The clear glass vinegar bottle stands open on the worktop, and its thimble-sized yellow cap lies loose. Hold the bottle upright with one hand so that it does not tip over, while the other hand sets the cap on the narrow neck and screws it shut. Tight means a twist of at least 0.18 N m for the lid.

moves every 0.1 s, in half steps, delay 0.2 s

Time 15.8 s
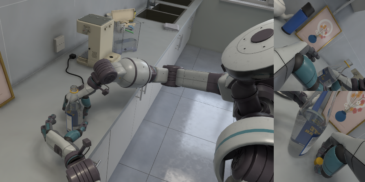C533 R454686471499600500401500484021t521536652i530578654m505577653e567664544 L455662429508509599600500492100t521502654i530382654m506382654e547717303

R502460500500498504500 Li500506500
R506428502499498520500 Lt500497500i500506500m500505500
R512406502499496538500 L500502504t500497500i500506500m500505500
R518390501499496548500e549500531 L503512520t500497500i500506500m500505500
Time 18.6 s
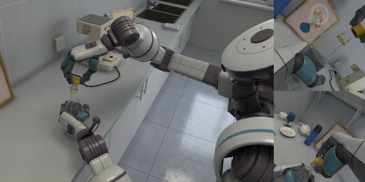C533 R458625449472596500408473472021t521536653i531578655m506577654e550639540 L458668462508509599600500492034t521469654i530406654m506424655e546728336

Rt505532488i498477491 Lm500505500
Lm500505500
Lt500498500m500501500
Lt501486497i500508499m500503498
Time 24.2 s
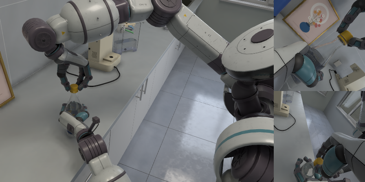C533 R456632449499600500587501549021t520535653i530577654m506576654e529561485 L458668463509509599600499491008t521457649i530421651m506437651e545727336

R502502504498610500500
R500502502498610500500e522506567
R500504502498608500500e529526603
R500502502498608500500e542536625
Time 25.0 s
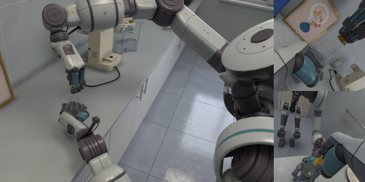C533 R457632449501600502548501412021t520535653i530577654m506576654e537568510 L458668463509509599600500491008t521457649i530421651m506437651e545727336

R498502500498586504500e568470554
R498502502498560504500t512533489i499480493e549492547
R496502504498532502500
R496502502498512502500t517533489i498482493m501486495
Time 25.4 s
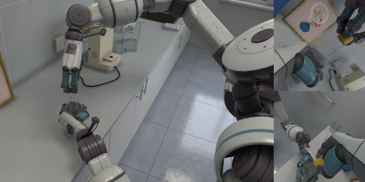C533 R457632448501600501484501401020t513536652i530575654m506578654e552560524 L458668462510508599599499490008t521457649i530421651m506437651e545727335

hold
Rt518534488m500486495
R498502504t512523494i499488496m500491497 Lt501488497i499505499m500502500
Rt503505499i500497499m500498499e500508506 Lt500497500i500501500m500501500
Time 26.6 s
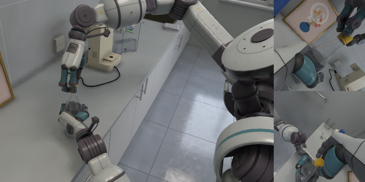C533 R457631449500600500476500403029t512532652i530579654m506583655e555565530 L458668462510509599600499490017t522462650i530416652m506433651e545727335

R545410529500500512500t504491501m500510500e553504548 Lt500524501i500483501m500480502
R575420548499500524500t502493500m500507500e596498573 Lt501515500i500489500m500484501
R598444563499500532500t501495500e629510592 Lt500508500i500493500m500487500
R606464567499500532500t501498500e631546600 L502498502t500505500i500491500m500488500
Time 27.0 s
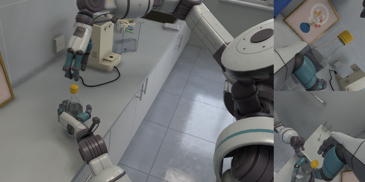C533 R463615453493600500475498403055t520521653i529597654m506596654e561566536 L458668462509509599600500491070t521488653i530391655m506405654e546727336

R596482561499500528500e611578591 Lt500508500i500490500m500488500
R576492552499500522500t501500500e586586572 Lt500510500i500489500m500488500
R557496540498498516500e563574550 L498502500t500511500i500491499m500489500
R537498525500498512500e541552531 Lt500510500i500493499m500490500
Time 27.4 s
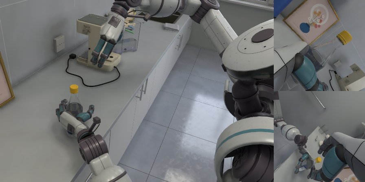C533 R482608466470595500476492403060t521518653i529598654m506598654e587574556 L458668462508509599600500492092t521497653i530379655m506389654e546727336

R522500513500500506500e522528515 L500500496t500505500
R508502506e506514506 L498502488
L497500476i500501500
L497500460i500502501
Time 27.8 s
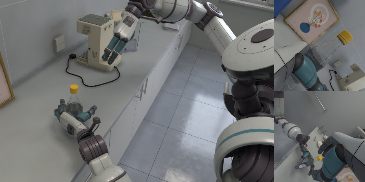C533 R490608471462593500476490403060t521518653i529598654m506598654e598586564 L458668462509509599600500491114t521508653i530370653m506377654e546727336

L494498444i500502501
L494498428i500502501
L491496414i500503501
L491488402498500500500i500503500
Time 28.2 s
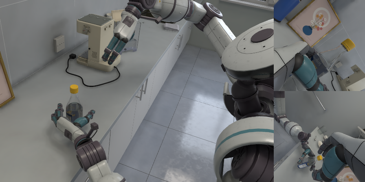C533 R490608471463593500477490403060t521518653i529598654m506598654e598587564 L457668452508509599600500492112t521507653i530372654m506377654e546726328

L491474396494500500500
L493458398488500500500i500502499e481442391
L493442408486502502500e471434401
L494438424486502502500e468438421
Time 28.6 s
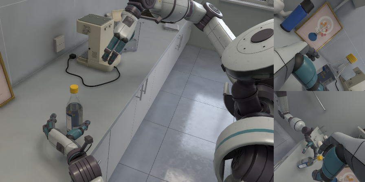C533 R489608471463593500477490403060t521518653i529598654m506598654e598587564 L455664432508512599600500492110t521507653i530376655m506377654e547720309

L496442442488500500500e472446441
R500500502 L499458462492500500500e479462461
L497474478
L498490492
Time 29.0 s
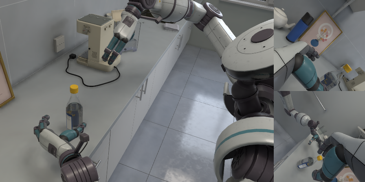C533 R489608471463593500477490403060t521518653i529598654m506598654e597587564 L454652417508521597600500492110t521507653i530377654m506377654e541707292

hold
L500500500
hold
hold
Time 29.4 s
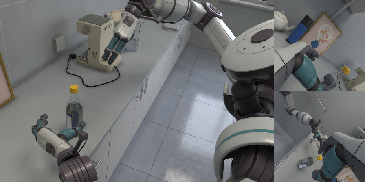C533 R489608471463593500477490403060t521518653i529598654m506598654e598587564 L454651415508522597600500492110t521507653i530377654m506377654e540705289

hold
hold
hold
hold
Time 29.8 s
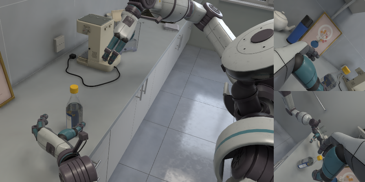C533 R490608471463593500477490403060t521518653i529598654m506598654e598587564 L454650415508522597600500492110t521507653i530377654m506377654e540705289

hold
hold
hold
hold
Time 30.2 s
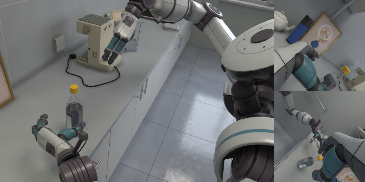C533 R490608471463593500477490403060t521518653i529598654m506598654e598587564 L454651415508522597600500492110t521507653i530377654m506377654e540705289

done
